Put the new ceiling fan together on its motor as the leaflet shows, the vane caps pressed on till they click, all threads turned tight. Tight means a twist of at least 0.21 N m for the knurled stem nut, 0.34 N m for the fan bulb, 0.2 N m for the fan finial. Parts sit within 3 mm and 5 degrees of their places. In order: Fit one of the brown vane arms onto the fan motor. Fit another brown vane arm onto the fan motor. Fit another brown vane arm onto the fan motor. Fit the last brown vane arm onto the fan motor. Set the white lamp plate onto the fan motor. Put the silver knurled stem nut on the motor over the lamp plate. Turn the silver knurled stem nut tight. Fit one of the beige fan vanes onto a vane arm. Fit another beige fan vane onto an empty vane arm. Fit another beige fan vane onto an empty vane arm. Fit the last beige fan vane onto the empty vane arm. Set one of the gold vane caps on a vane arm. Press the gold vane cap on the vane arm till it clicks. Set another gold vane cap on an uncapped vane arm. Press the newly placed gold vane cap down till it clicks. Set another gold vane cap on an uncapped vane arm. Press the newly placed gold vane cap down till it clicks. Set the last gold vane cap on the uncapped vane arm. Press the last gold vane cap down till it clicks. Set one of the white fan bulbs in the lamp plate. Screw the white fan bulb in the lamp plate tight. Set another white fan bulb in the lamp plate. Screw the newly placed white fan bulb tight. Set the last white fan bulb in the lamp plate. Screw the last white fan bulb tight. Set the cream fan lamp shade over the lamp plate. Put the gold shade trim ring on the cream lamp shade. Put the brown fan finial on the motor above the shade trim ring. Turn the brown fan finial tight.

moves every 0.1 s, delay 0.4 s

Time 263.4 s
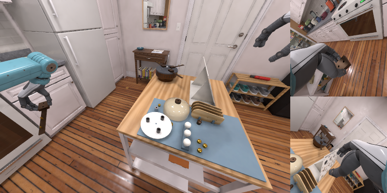C540 R597519334501594534503466594059t515509624i521584625m504584625e631530253 L372584336500600499584500554034t514478624i520429625m504429626e386535278 E500539

B522558496
B521555497
B519551497
B517545498
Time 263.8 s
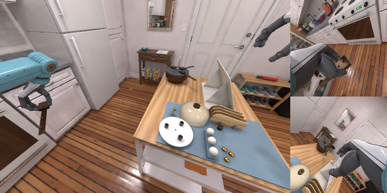C540 R597519334501594534503466594059t515509624i521584625m504584625e631530253 L372584336500600499584500554034t514478624i520429625m504429626e386535278 E500539

B515540498
B513534498
B511528498
B509522499
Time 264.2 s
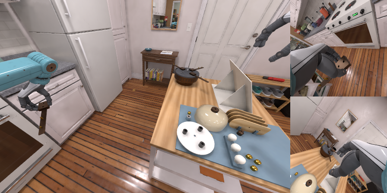C540 R597519334501594534503466594059t515509624i521584625m504584625e629530253 L372584336500600499584500554034t514478624i520429625m504429626e384535279 E500539

B506515499
B503508499
hold
hold
